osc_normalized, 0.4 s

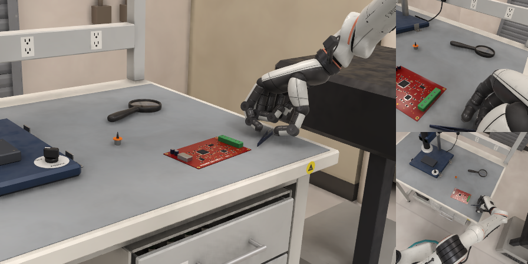R 611 355 12, -36 21 -91, 50 87 0, 13, tips 24 42 154, 25 92 157, 9 62 106, -14 57 94, -31 55 85. Camera -581 443 428, 94 5 -33, 7 -100 5

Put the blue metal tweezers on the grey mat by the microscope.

[0.005, 0.026, -0.055, -0.003, -0.003, -0.001, 0.81, 0.000, 0.000, 0.000, 0.000, 0.000, 0.000, 0.000, 0.000, 0.000, 0.000, 0.000, 0.000, 0.000, 0.000, 0.000]
